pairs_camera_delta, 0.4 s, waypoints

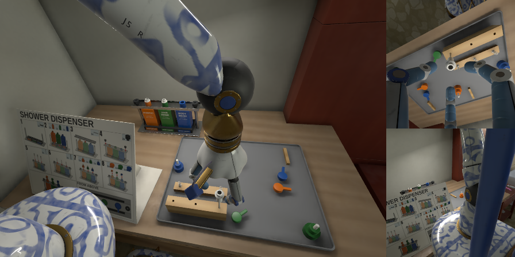R 62 129 399, 9 73 68, -41 -59 69, 53, tips 0 -34 146, 30 17 146, -30 17 147. Base. Camera 538, -9 -73 -68

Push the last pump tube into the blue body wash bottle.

position x=+0 y=+22 z=+17 rotation rx=-0.6 ry=+1.0 rz=+0.1 grip=-14 thumb thumb_x=+0 thumb_y=+9 thumb_z=+0 index index_x=-6 index_y=-3 index_z=+0 middle middle_x=+7 middle_y=-4 middle_z=+0 | base forward=+0 left=+0 turn_left=+0.0
